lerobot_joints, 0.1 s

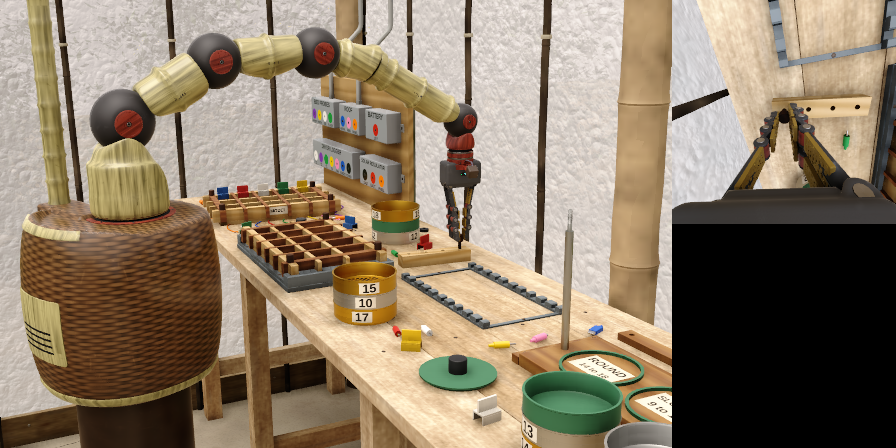R joints 20 61 17 43 0 59 -80, 789 -276 74, 0 0 -100, -86 50 0, 15. Torso joints 302. Base. Camera -814 -1468 605, 68 69 -25, 71 -71 -3
{"j1.pos": 20.1, "j2.pos": 60.6, "j3.pos": 16.9, "j4.pos": 43.0, "j5.pos": 0.1, "j6.pos": 58.9, "j7.pos": -80.0, "grip.pos": 12, "t1.pos": 302.5, "forward.pos": 0.0, "left.pos": 0.0, "turn_left.pos": 0.0}

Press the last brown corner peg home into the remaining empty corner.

{"j1.pos": 20.1, "j2.pos": 59.7, "j3.pos": 17.0, "j4.pos": 43.4, "j5.pos": 0.1, "j6.pos": 59.3, "j7.pos": -80.0, "grip.pos": 7, "t1.pos": 302.5, "forward.pos": -0.1, "left.pos": 0.0, "turn_left.pos": 0.0}
